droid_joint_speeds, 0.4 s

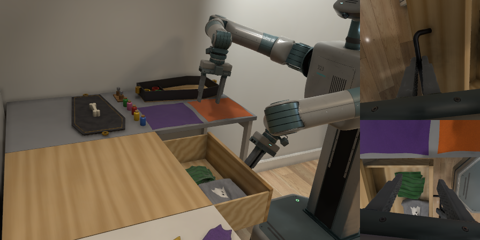R joints 110 59 -100 129 -85 86 -11, 496 -289 892, 13 1 -99, -98 18 -13, 74. L joints 84 -5 -124 127 -139 96 52, 435 -49 660, 59 0 -81, 81 0 59, 10. Torso joints 555. Base. Camera 1188 907 1423, -39 -82 -42, -91 40 6

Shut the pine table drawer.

[0.00, 0.00, 0.00, 0.00, 0.00, 0.00, 0.00, 0.42, 0.02, 0.03, 0.00, -0.04, 0.00, -0.06, -0.05, 1.00, 0.000, 0.000, 0.000, 0.000]
